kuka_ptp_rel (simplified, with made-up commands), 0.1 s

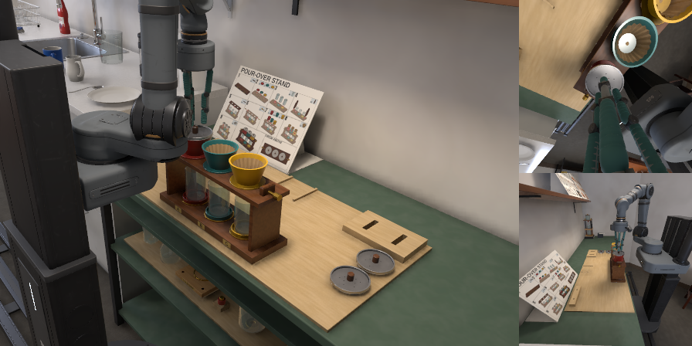R joints 67 -104 -3 120 -20 73 27, 317 7 1064, 0 0 -100, -17 -99 0, 28. Torso joints 770. Base. Camera -359 -934 1500, 62 63 -46, 73 -68 5

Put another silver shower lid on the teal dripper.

PTP_REL {A1 0.67, A2 2.50, A3 -1.35, A4 -1.97, A5 -1.55, A6 4.18, A7 -4.72}
GRIP(34.8)
